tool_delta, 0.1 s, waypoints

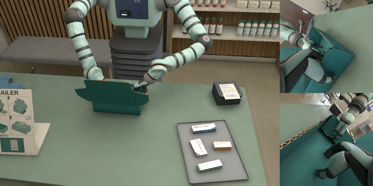R -167 953 1006, 0 100 -4, 97 -1 -25, 45, tips 13 11 104, 18 68 105, 3 68 105. L -39 926 998, -4 95 -31, 99 0 -15, 32, tips 12 -18 104, 17 -64 105, 3 -62 105. Base. Camera 967, -3 67 75, 100 4 0

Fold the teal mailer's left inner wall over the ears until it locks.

R502500512499500499485t503508501i501503501m500500500 L499500502500500500485t501499500i500502499m500500500 B500500500
